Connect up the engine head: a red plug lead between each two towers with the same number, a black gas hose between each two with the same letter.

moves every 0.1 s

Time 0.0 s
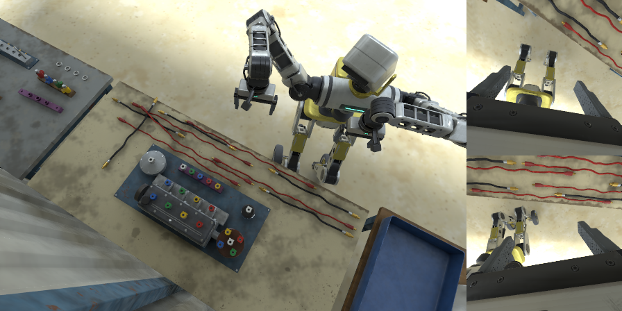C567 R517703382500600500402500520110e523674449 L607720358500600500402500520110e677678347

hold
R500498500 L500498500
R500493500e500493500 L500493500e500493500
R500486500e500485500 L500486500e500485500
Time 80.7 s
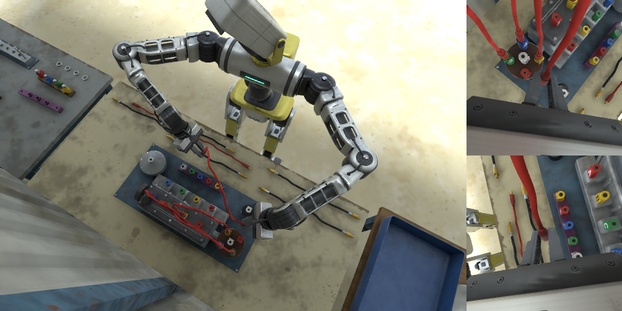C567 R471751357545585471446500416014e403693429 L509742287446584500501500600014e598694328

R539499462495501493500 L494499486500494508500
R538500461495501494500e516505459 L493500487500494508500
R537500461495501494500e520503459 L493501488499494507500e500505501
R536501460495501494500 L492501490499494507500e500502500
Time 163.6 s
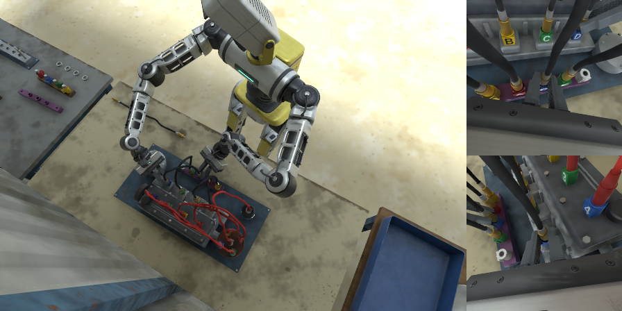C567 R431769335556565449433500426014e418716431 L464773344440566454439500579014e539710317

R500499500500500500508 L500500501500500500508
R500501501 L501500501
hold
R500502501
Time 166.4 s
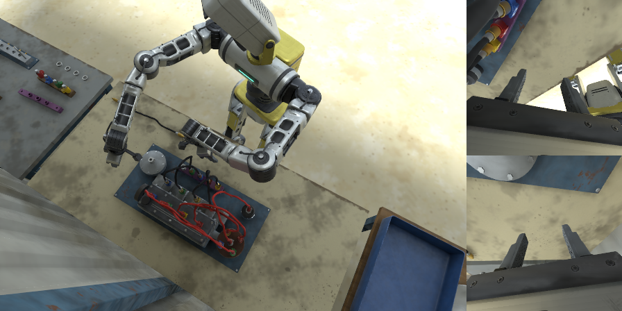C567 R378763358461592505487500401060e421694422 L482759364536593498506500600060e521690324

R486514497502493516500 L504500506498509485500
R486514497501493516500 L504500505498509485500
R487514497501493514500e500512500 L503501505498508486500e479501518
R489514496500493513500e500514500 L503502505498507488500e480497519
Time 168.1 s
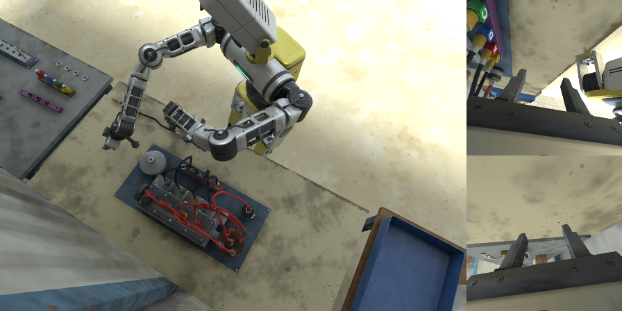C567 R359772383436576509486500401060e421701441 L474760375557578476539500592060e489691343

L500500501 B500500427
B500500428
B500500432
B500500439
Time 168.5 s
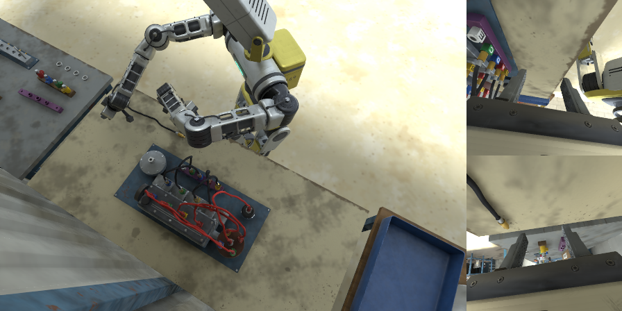C567 R351772426440576524462500407060e425701465 L462760391550578462560500580060e470691354

B500500449
R500500499 B500500461
B500500475
R501500498 L500500499 B500500489
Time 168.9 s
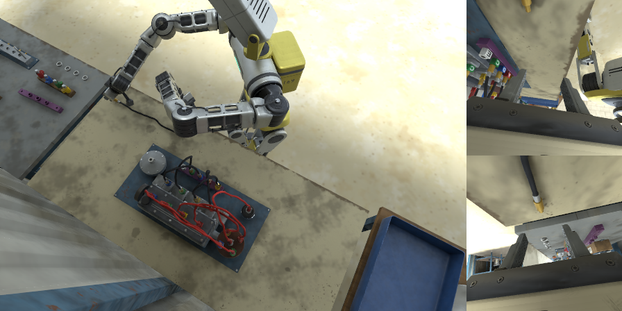C567 R352772448443576532451500413060e430701477 L457760400545578456570500572060e461691363

R500500497 L501500498
R500500498
L500500500
hold
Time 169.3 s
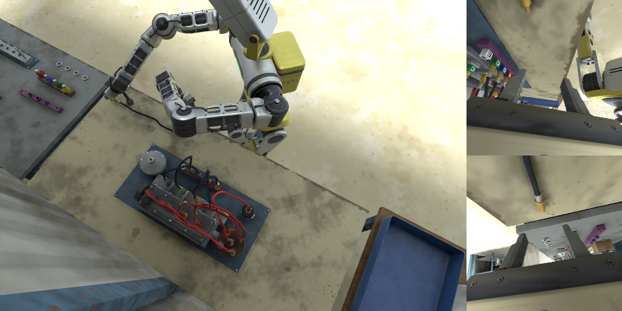C567 R352772448443576532451500413060e430701477 L457760399544578456570500572060e460691362

hold
hold
L493498500500498500500e499495506
R500500501 L484498500500496499500e499492510
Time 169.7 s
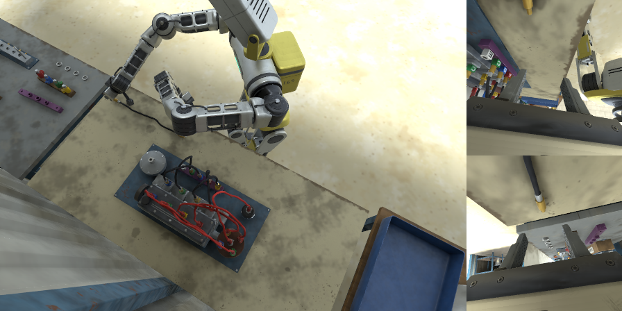C567 R352772448443576532451500413060e430701477 L455759399545578457569500573060e460690363

R500500502 L473504500499494499500e497503515
R499500502 L466512501499493499500e496515519
R499500502 L466522500499492498500e496524524
L470527500499493499500
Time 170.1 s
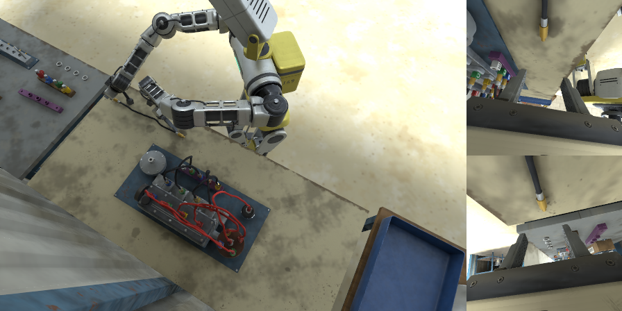C567 R352772449443576532451500413060e430701478 L441766400552576462560499580060e459695371

L479524500499495499500
R500499501 L488518500499498500500
L495510500
hold
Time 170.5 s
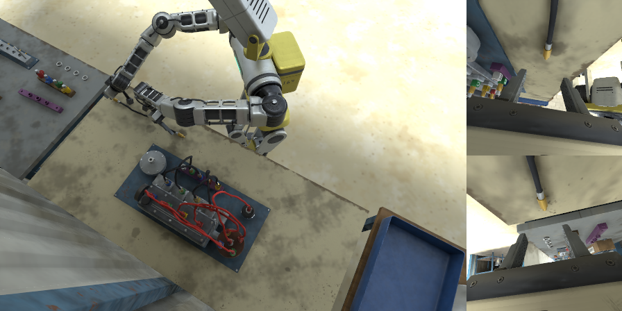C567 R352772449443576532451500413060e430701478 L436772400554576462557500582060e459703378

hold
hold
R501506498501500501465 L500506499500497500465
R501512496 L501512498500495500500
R501517494 L502517497500495500500
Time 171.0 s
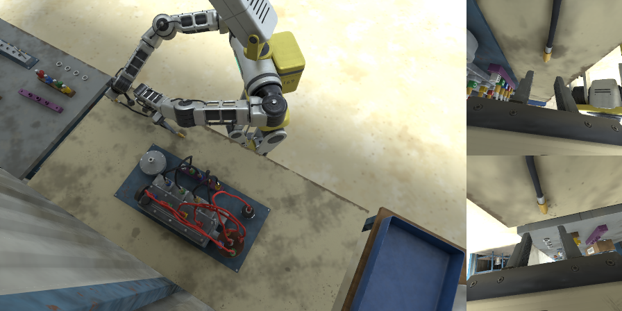C567 R352775449443575533451500413030e430703477 L436774399555576464554500584025e459705378

R502518494 L502519498500496500500
R502519496 L502520499500497500500
R501520497 L501519499500498500500
R500518499 L500517499
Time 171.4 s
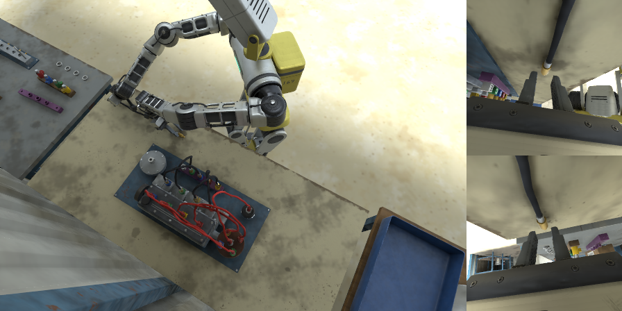C567 R353783447443575533450500413025e431709473 L437783398557575467550500586025e460711379

R500514500 L500514500
R500509500 L500510500
R500506500 L500506500
L500503500
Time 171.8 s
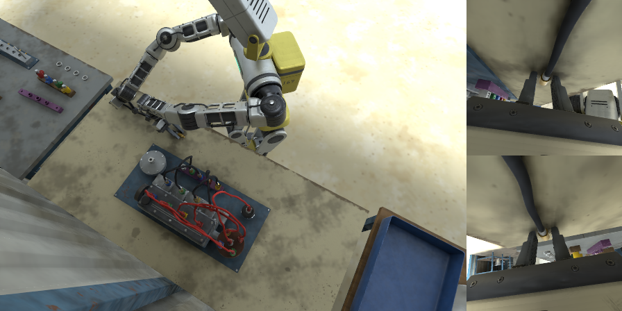C567 R353787447443575533451500413025e432712471 L437787398557575467550500587025e460715381

hold
hold
R500502500500500500475 L500502500500500500475
hold
hold
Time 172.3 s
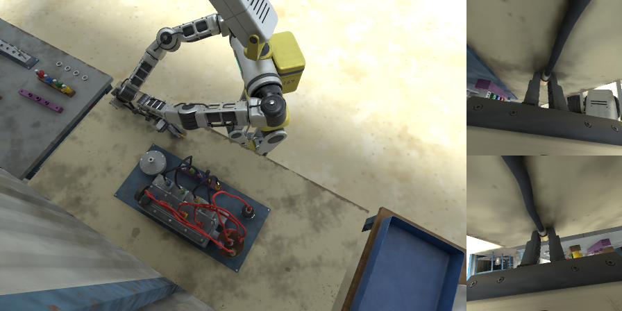C567 R353787447442575533451500413014e432712471 L437787398557575467550500587014e461715381

hold
hold
hold
R502495498498500496500 L499497500502499503500
R505488496496501493500 L499490499504498507500e494479476
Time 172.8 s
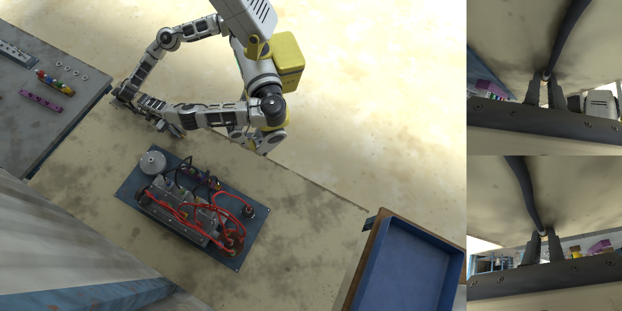C567 R353787446444576532451500413014e432712472 L437787399556577468550500587014e460714380

R508479494494502491500 L499481498505496510500e495468467
R512475492493503489500 L500478499506495511500
R514474489492504487500 L501477498507494513500
R515476487492505486500 L501479496507492514500
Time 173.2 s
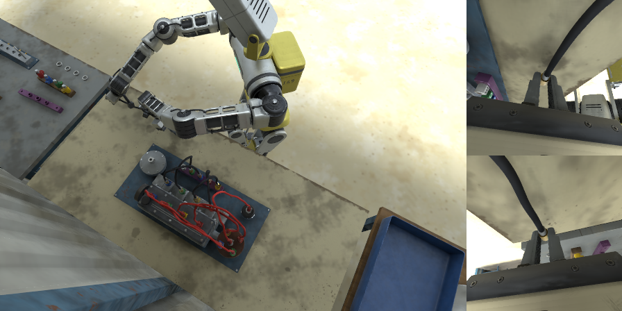C567 R358777443458587526447500415014e430704475 L437778398543587478544501590014e460700364

R517478486491505486500 L501481495507491514500
R518480484491505487500 L501483495506491514500
R517482484491506488500 L502484494505491514500
R518484482491506487500e502493493 L502486493505491514500
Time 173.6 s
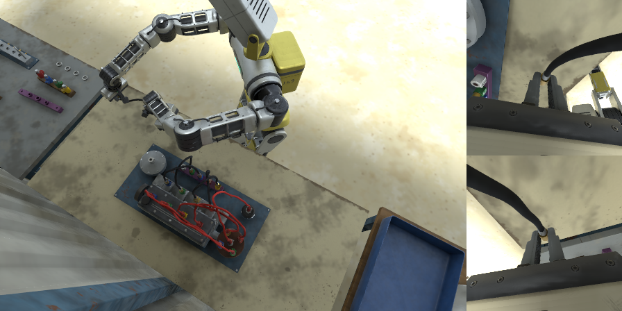C567 R365768436478596516440500420014e430701474 L438770395525596491531501595014e465690348

R518486481490506488500e500494493 L502488492504491514500
R519487480490506488500e501495495 L503489491504490514500e517481476
R519488480490507489500 L503490491503489514500
R519488479490507489500 L503490490502489514500
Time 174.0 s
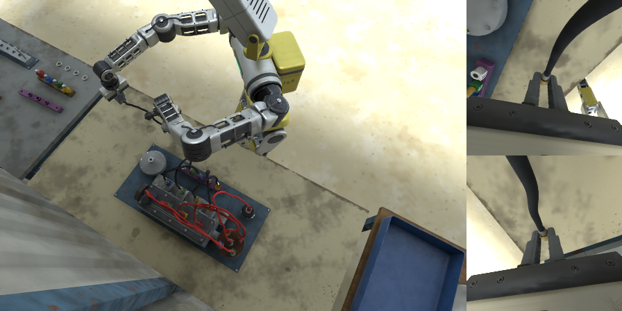C567 R373762428497600502433500426014e430698472 L439766392504600499516500599014e473682337

R520490477490507489500 L503492489501489514500
R520492476490507490500 L503493488501489513500
R520493475490507491500 L504493487501489513500
R520493474489508491500 L504494486500488513500
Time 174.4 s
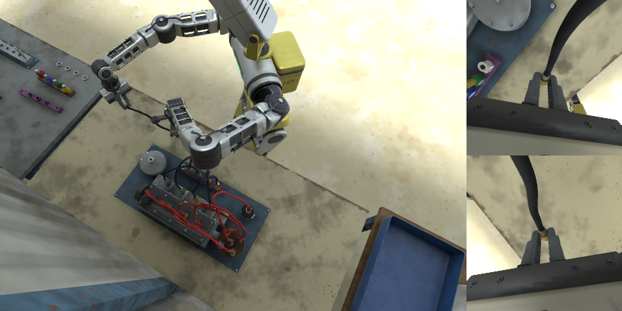C567 R382758417511598487425500434014e431699471 L440762387483599500499500600014e480677329

R520493472489508491500 L503495485499487513500
R519494471489508492500 L503496485498487512500
R520496469489508492500e500503503 L503497484497487512500
R520497469489509493500 L503497483497487512500
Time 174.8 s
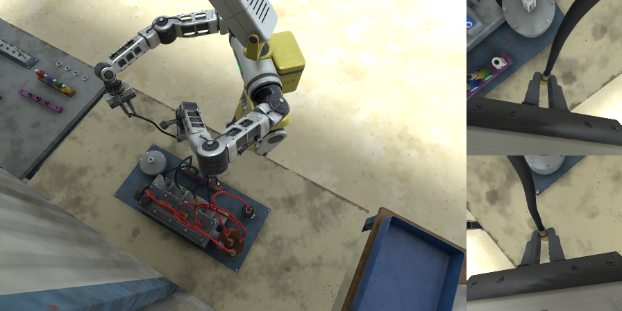C567 R391755405521593469418500443014e430701473 L442760380466594493480500598014e485675325

R519497468489509493500 L502498482497487512500
R519498467489509494500 L501498482497486511500e503501497
R519499465490510495500 L501499481496486510500e500502499
R518499465490510495500 L501499480495486510500
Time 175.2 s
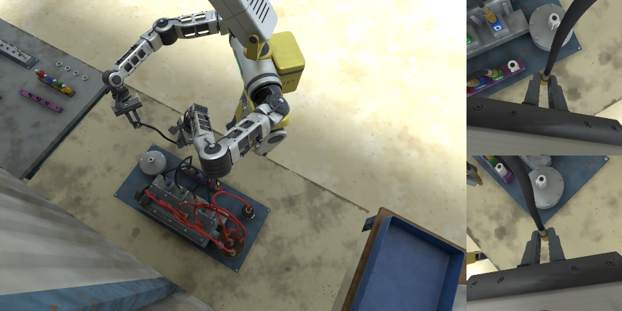C567 R398755392523586454411500454014e430704474 L442759373454587482463500593014e487676323

R518500464489510495500 L500500480495486510500e497512498
R517501464489510496500 L500501480495485510500e496518498
R516503463490511497500 L500502479494485509500e495518499
R515504463490511497500 L500504479493486509500e494519500
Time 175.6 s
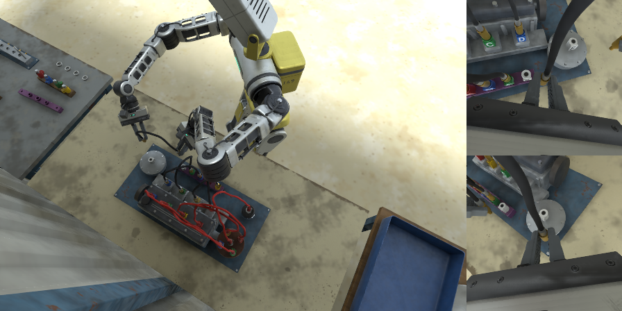C567 R407755374519574436404500471014e431709472 L443760363448576462441500581014e485683322

R513506466491511498500 L501506480493488508500e496522498
R509509470493510499500 L503509483494490507500
R505510479495507500500 L505510487495493505500
R502509488497504500500 L506510492497496503500
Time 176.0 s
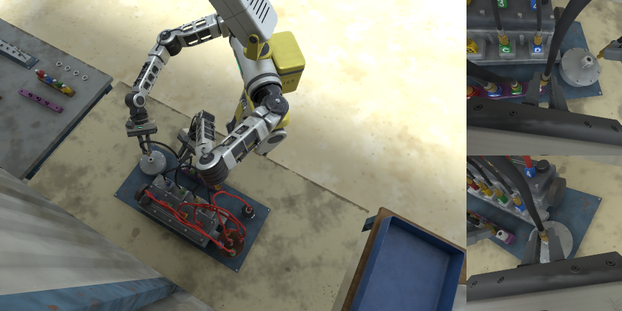C567 R411758362512567427401500484014e433714468 L443763356447568449430500572014e483691322

R499506495499502500500 L504507496
R500502498500501500500
R500500500 L500500500
hold
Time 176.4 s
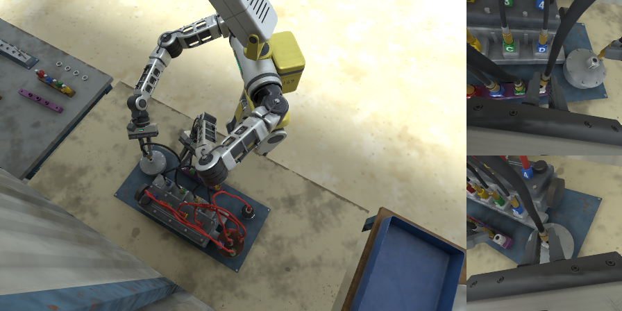C567 R411760360510566425401500487014e434715467 L445765354447566446429500570014e483692322

hold
hold
R500503500 L500505500499501500500
R500506500 L500510500
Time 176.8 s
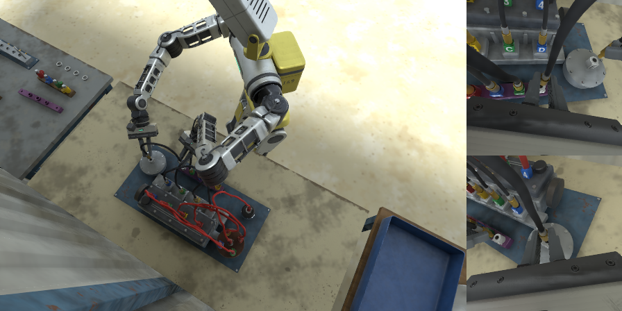C567 R411760360510566425401499487014e434715467 L445766355447566446429500571014e483693323

R501509499500500499500e501502497 L500511499
R500509499 L500510499e501510498
R500510500 L500510500e502513496
R500512501501500500500e502505500 L500509499501500499500e503511497
